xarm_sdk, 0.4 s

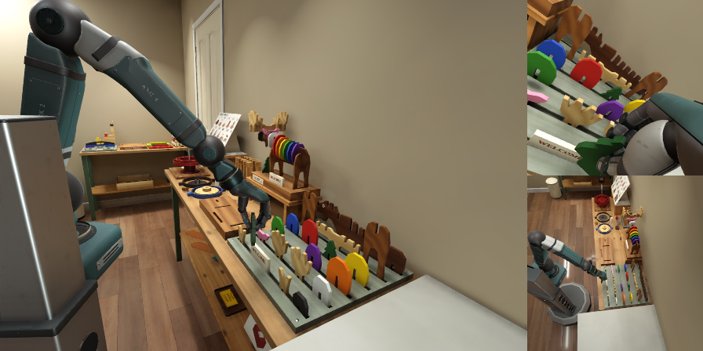R 142 -446 942, 0 1 -100, 14 -99 -1, 5, tips 16 37 124, 24 57 125, 6 56 125. Base. Camera -491 -431 1254, 96 -6 -26, -5 -100 3
arm.set_servo_cartesian([141.8, -445.5, 942.5, -179.6, -0.3, 8.3])
arm.set_gripper_position(41)
arm.move_thumb(15.5, 36.9, 124.1)
arm.move_index(23.6, 57.0, 124.9)
arm.move_middle(6.4, 56.2, 125.1)
base.move(0.0, 0.0, 0.0)

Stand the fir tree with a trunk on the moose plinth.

arm.set_servo_cartesian([142.4, -445.4, 942.4, -179.6, -0.2, 8.3])
arm.set_gripper_position(0)
arm.move_thumb(16.4, 47.2, 120.7)
arm.move_index(22.7, 52.0, 123.3)
arm.move_middle(5.6, 51.4, 122.5)
base.move(111.3, 7.1, 7.7)
